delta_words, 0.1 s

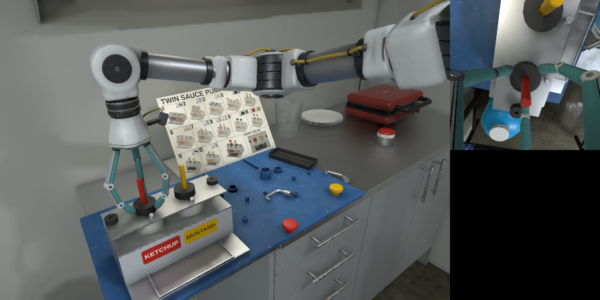R -197 368 522, 0 100 0, 28 0 -96, 43, tips 0 -27 199, 25 14 199, -25 15 199. Base. Camera 525, -2 43 90, 100 6 0

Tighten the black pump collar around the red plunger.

R right 3 up 22 tipaway 0 open 1t500499500i501501500m499500500
